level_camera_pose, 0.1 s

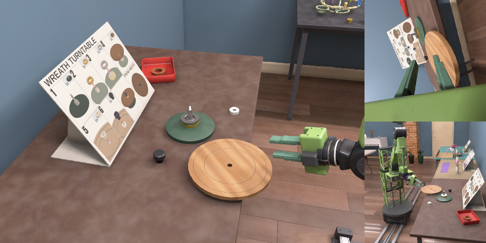R 222 619 709, -79 32 53, 26 95 -17, 36. Base. Camera 702, -2 60 80, 100 3 0
R555655427421532553526595483036 B500500500

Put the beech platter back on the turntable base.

B466533488
